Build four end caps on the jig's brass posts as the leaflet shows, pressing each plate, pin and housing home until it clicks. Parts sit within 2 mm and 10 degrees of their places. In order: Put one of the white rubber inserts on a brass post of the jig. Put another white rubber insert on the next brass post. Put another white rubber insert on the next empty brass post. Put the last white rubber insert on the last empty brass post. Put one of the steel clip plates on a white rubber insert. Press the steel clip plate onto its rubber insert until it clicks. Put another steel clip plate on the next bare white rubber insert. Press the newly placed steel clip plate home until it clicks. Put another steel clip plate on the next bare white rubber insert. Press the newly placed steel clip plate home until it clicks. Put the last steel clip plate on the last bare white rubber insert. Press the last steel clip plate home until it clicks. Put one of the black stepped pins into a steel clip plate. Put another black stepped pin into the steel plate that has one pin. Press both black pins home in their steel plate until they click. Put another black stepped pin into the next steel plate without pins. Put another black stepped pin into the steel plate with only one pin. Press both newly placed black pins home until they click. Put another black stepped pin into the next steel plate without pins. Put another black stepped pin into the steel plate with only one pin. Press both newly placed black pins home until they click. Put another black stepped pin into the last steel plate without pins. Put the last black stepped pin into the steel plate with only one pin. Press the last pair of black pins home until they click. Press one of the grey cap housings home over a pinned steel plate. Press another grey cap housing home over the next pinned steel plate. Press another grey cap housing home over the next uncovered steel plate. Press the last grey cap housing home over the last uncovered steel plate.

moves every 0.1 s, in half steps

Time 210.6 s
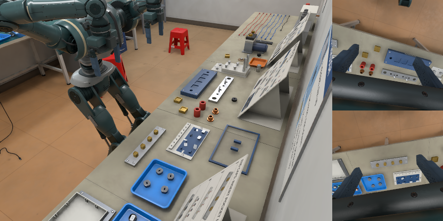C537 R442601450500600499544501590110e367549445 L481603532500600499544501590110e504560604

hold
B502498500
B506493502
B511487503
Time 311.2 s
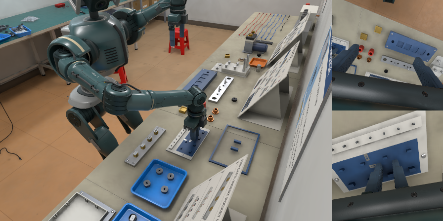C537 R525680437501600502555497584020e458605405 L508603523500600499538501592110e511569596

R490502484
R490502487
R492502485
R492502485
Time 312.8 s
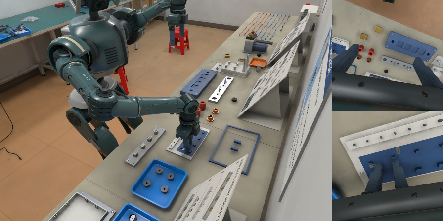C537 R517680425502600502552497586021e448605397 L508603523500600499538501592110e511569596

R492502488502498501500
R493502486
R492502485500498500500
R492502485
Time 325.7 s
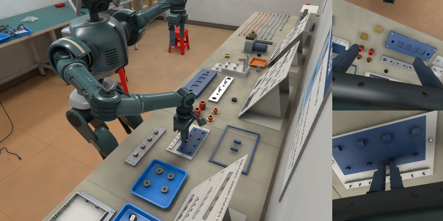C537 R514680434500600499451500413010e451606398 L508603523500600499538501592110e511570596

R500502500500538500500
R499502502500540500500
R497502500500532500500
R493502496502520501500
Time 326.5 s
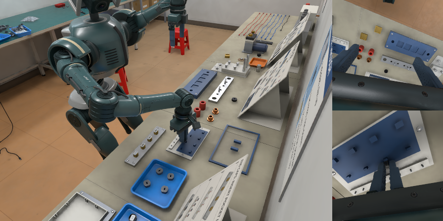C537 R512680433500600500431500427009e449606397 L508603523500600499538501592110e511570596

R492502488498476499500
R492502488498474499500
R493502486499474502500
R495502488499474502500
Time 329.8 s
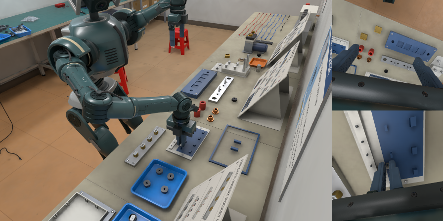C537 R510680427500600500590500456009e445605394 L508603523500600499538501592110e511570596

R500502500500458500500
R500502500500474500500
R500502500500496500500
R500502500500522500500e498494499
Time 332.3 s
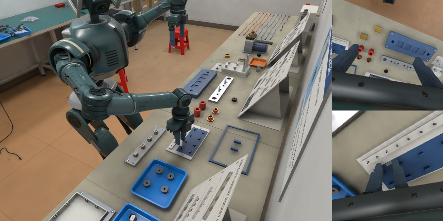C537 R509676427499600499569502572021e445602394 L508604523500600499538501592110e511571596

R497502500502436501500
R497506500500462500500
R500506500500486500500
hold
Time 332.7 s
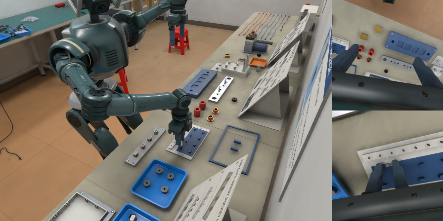C537 R509677427499600499550501587021e445602394 L508603523500600499538501592110e511571596

R500502500
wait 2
R500508500498492499500
R500514500497486500500
R499514502497490500500
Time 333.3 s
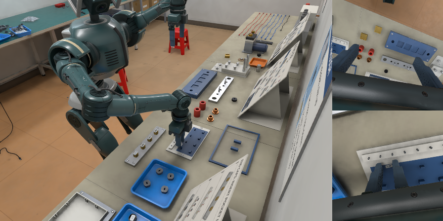C537 R509679427499600498545502589021e446603394 L508603523500600499538501592110e511571596

R500508500
R500506500
hold
R500502500
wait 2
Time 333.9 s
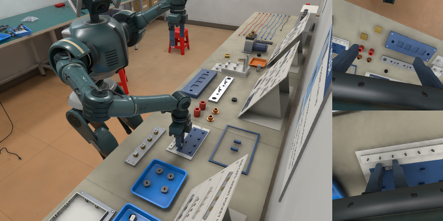C537 R508680427499600497544503590020e446603395 L508603523500600499538501592110e511571596

R498502493500506500500
R495502488500512500500
R492502485500512500500
R492502488500506500500
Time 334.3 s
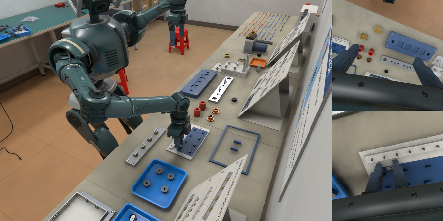C537 R507680425499600498550502587021e444603393 L508603523500600499538501592110e511571596

R495502488500504500500
R493502486
R492502488
R492502488
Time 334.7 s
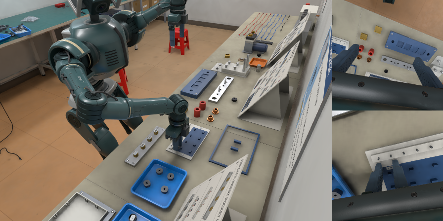C537 R506680422499600498551502586021e442603392 L508603523500600499538501592110e511571596

R493502486
R493502486
R493502486
R493502486
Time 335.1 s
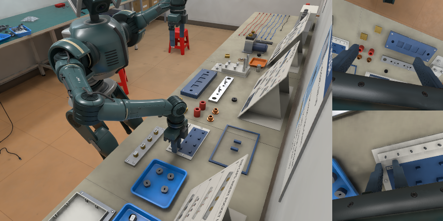C537 R504680419499600498551502586021e440603391 L508603523500600499538501592110e511571596

R493502486
R493502486
R492502488
R493502489
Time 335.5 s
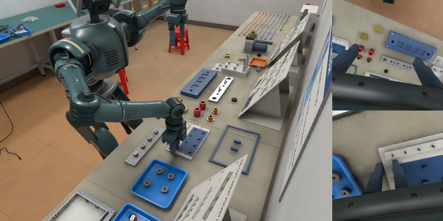C537 R503680417499600498551502586021e438603390 L508603523500600499538501592110e511571596

R496502492
hold
hold
hold
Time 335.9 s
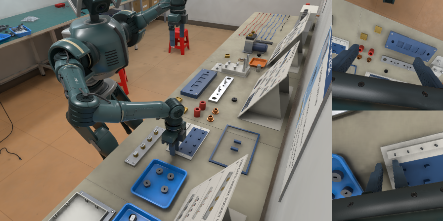C537 R502680416499600498551502586021e437603389 L508603523500600499538501592110e511571596

hold
hold
R497502497
R495502493
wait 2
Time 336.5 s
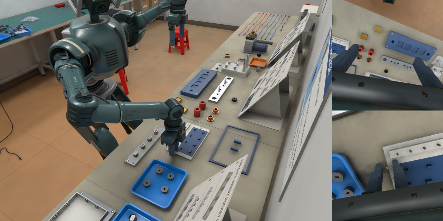C537 R502680415499600498551502586021e436603389 L508603523500600499538501592110e511571596

R498502499
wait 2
R500500500
R500498503
R502494504
R503488503500504500491
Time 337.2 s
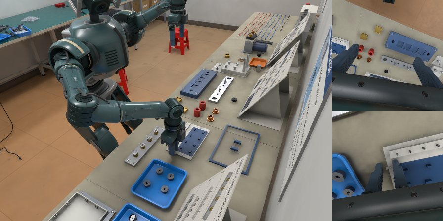C537 R502679415499600498551502586020e436603389 L508603523500600499538501592110e511571595

R501486498500524500500
R501488496500548500500
R500494494500562500500
R500498494500568500500
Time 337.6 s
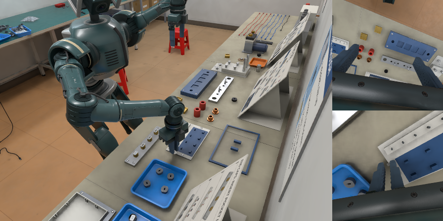C537 R502677415498600498579502561012e436602389 L508603523500600499538501592110e511571596

R500498494500570500500e497494497
R500498494500570500500
R500498494500572500500
R500500494501572498500
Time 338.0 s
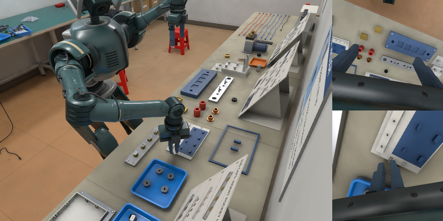C537 R502677413498600499599502511012e435602388 L508603523500600499538501592110e510572595

R500502494501572498500
R500502494500570500500
R500502494500568500500
R500504494500562500500
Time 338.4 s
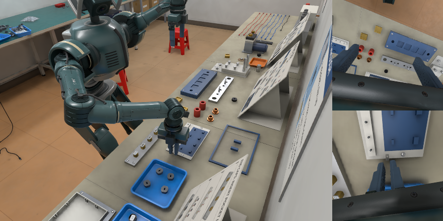C537 R502677412499600500592501460012e434603388 L508603523500600499538501592110e510572595

R500506497500538500500
R500506500
R500504500
hold
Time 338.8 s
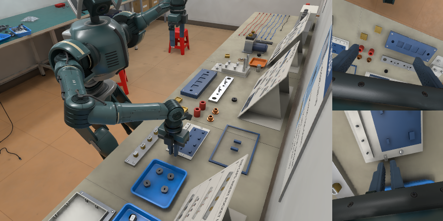C537 R502678412499600500587501450012e434603388 L508603523500600499538501592110e510572595

hold
R500506500
R500510500500502500500
R500510500
R500508500
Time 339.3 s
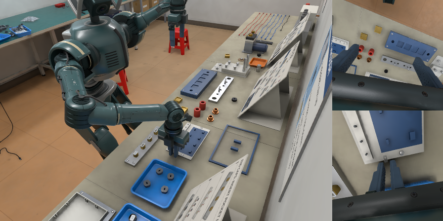C537 R502680412499600500586501450012e434604388 L508603523500600499538501592110e510572595

hold
hold
R500500500500500500497
hold
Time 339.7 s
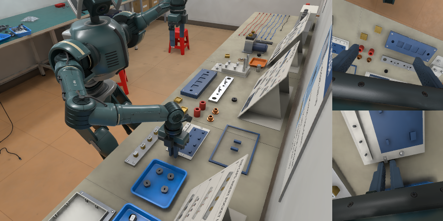C537 R502681412499600500586501450007e434604388 L508603523500600499538501592110e510572595

R500500500500500500497
hold
hold
hold
R500494500
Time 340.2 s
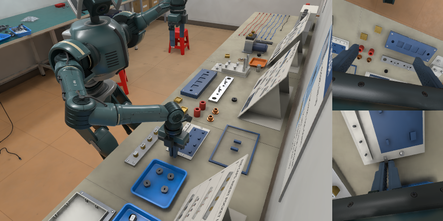C537 R502681412499600500586501450006e434604388 L508603523500600499538501592110e510572595

R499486502500500500509
R494472500
R483460499
R451460493
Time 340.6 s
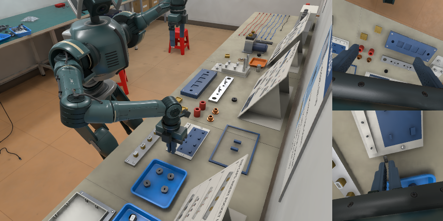C537 R499674412499600500586501450006e432602387 L508604523500600499538501592110e510572595

R420470490
R401484487500500500500
R398494487
R398498487
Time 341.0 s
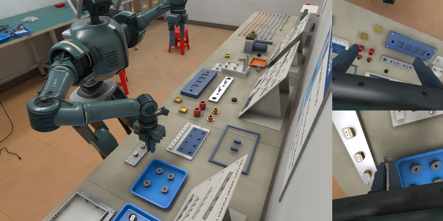C537 R477670409500600500586500450006e412601382 L508603523500600499538501592110e510572595

R405500488
R424504491
R447508494
R473510498
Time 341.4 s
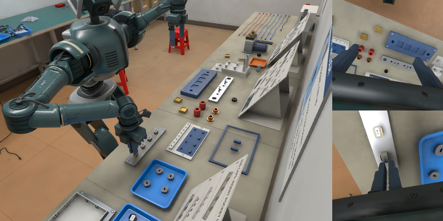C537 R462671408499600500586501450006e395601381 L508603523500600499538501592110e510572595

R493510499
R500506500
hold
hold
R500504500
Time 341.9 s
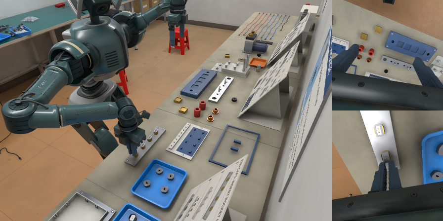C537 R462672408499600500586501450006e394602381 L508603523500600499538501592110e510572595

R500508500
R500510500
R500508500
hold
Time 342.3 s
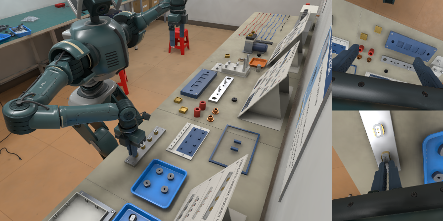C537 R462674408499600500586501450006e395602381 L508603523500600499538501592110e510572595

R500502500
hold
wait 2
R501500498500500500505
R500500497
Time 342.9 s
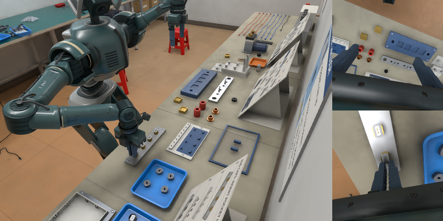C537 R462674408499600500586501450006e395602381 L508603523500600499538501592110e510572595

hold
R500500500500500500510
R500500500500500500507
R500500500
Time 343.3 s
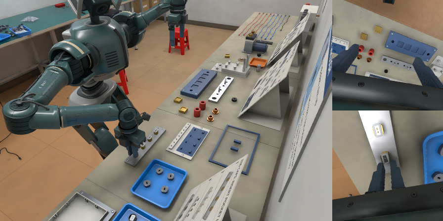C537 R462674408499600500586501450013e395602381 L508603523500600499538501592110e510572595

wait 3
R500496500
R500494503500500500487
R507494514
R512498523
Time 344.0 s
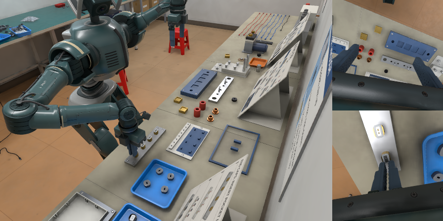C537 R463673409499600500586501449001e395602381 L508603523500600499538501592110e510572595

R510504516e520494498
R503508505
R500508500
R500508500
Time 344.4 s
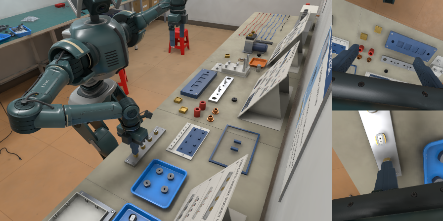C537 R464675411499600500586501450000e398602381 L508604523500600499538501592110e510571595

R500506500
hold
hold
R500496500
R502486501500500500510
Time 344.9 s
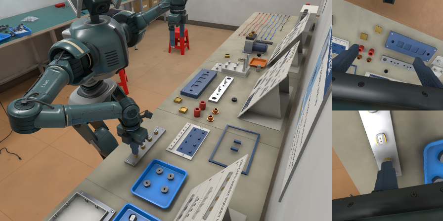C537 R464674411499600500586501450000e398602381 L508604523500600499538501592110e510571595

R515480504500500500509
R531480510
R555488518
R576494522
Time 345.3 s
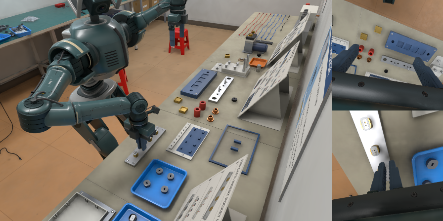C537 R473671414499600500586501450008e405601381 L508603523500600499538501592110e510571595

R585498527e595492512
R588500530e594492519
R586502528e590498524 Le498506499
R580508526
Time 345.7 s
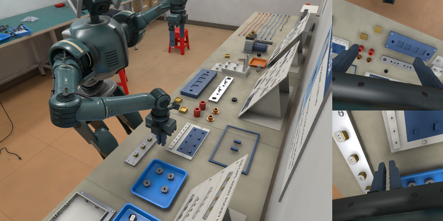C537 R492671420499600500586501450008e426600385 L508604523500600499538501592110e510571595

R558514518
R535518511
R515520504
R504514501
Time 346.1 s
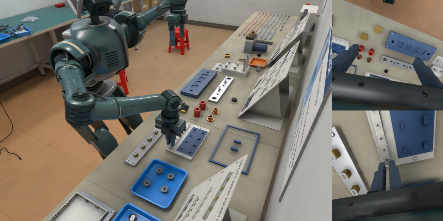C537 R499675422499600500586501450008e435602388 L508603523500600499538501592110e510572595

hold
hold
hold
R500508500
R500514500
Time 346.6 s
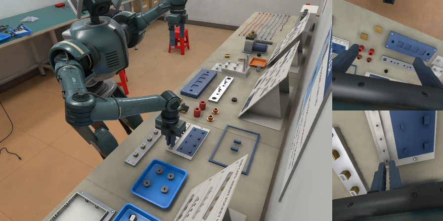C537 R499676422499600500586501450008e435602388 L508603523500600499538501592110e510572595

R500514500
R500510500
hold
hold
